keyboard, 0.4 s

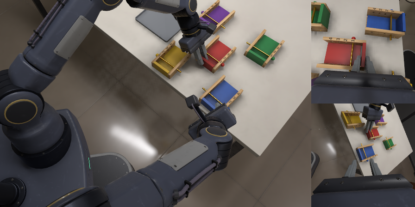R 136 676 254, 16 75 64, 78 -50 39, 40. L 150 811 515, 37 86 -36, -69 0 -72, 15. Camera 1639, -3 92 39, 100 3 0

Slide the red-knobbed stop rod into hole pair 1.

L> r5 w1 z14
